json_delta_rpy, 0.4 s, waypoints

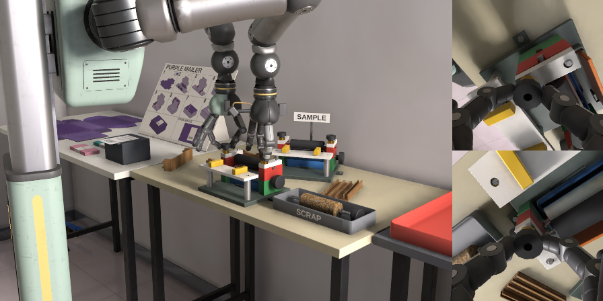R 460 -79 125, -1 0 -100, 21 98 0, 20, tips 0 -19 144, 23 84 143, 0 18 145, -23 78 145. L 412 68 125, -1 0 -100, 96 -29 -1, 20, tips 0 20 143, 23 -86 142, 0 -18 145, -23 -79 145. Base. Camera -175 -1300 485, 38 89 -25, 92 -40 -1

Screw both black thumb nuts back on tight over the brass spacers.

{"right": {"position": {"x": 0.6, "y": -0.3, "z": 0.4}, "rotation": {"roll": -0.2, "pitch": -0.3, "yaw": -27.2}, "grip": 0.04, "thumb": {"thumb_x": 0.0, "thumb_y": 30.3, "thumb_z": -15.9}, "index": {"index_x": 0.0, "index_y": 4.7, "index_z": -3.8}, "middle": {"middle_x": 0.0, "middle_y": -42.2, "middle_z": -26.9}, "ring": {"ring_x": 0.0, "ring_y": -0.1, "ring_z": 0.1}}, "left": {"position": {"x": -0.4, "y": -1.3, "z": 0.4}, "rotation": {"roll": -0.1, "pitch": -0.5, "yaw": -51.8}, "grip": 0.04, "thumb": {"thumb_x": 0.0, "thumb_y": -28.7, "thumb_z": -14.8}, "index": {"index_x": 0.0, "index_y": -0.6, "index_z": -0.3}, "middle": {"middle_x": 0.0, "middle_y": 43.1, "middle_z": -27.0}, "ring": {"ring_x": 0.0, "ring_y": -0.8, "ring_z": -0.4}}}
